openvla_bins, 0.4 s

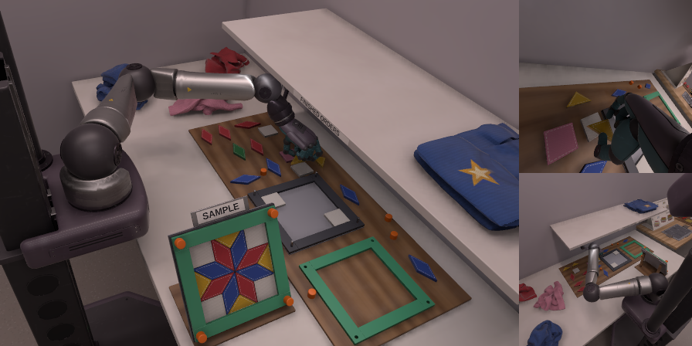R 117 -39 1312, -6 76 64, 92 29 -25, 17, tips 17 24 107, 17 68 108, 6 45 64, -10 43 57, -22 41 52. Base. Camera 851, 7 -77 -64

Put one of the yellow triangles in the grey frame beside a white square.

119 151 100 124 174 166 5 128 128 128 128 128 128 128 128 128 128 128 128 128 128 128 128 128 128
